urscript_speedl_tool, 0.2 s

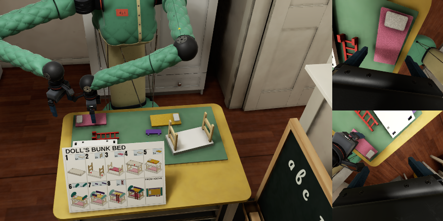R -445 1128 1126, 0 100 0, -36 0 -93, 110. L -334 1292 1242, 1 100 0, -16 0 99, 106. Base. Camera 1360, 3 71 70, 100 -4 0

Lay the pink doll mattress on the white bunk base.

speedl(in_tool([0.000, 0.000, 0.000, 0.00, 0.00, 0.00]), a=5) # right
rq_move(0) # right
speedl(in_tool([0.001, 0.006, 0.121, -0.02, 0.04, 0.04]), a=5) # left
rq_move(9) # left
set_base([0.000, 0.000, 0.00])
